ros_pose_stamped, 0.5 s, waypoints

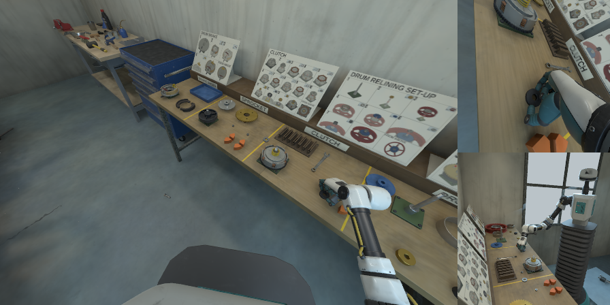R 469 -363 -4, 1 0 -100, 96 27 0, 23, tips 16 21 107, 17 73 107, 6 44 74, -10 40 67, -22 39 59. Base. Camera 69 7 678, 65 10 -75, 15 -99 0
pose: {position: {x: 0.4686, y: -0.3629, z: -0.0041}, orientation: {x: 0.604, y: 0.797, z: 0.001, w: 0.003}}
gripper: {position: 0.0228}
thumb: {thumb_x: 0.0165, thumb_y: 0.0205, thumb_z: 0.1067}
index: {index_x: 0.0166, index_y: 0.0728, index_z: 0.1074}
middle: {middle_x: 0.0056, middle_y: 0.0438, middle_z: 0.0741}
ring: {ring_x: -0.0099, ring_y: 0.0403, ring_z: 0.0665}
little: {little_x: -0.0216, little_y: 0.0391, little_z: 0.0595}
base: {forward: 0.0000, left: 0.0000, turn_left: 0.000}

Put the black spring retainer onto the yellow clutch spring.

pose: {position: {x: 0.4719, y: -0.3575, z: 0.0186}, orientation: {x: 0.601, y: 0.799, z: -0.001, w: 0.000}}
gripper: {position: 0.0076}
thumb: {thumb_x: 0.0173, thumb_y: 0.0266, thumb_z: 0.1054}
index: {index_x: 0.0177, index_y: 0.0664, index_z: 0.1057}
middle: {middle_x: 0.0066, middle_y: 0.0439, middle_z: 0.0686}
ring: {ring_x: -0.0099, ring_y: 0.0402, ring_z: 0.0605}
little: {little_x: -0.0200, little_y: 0.0392, little_z: 0.0552}
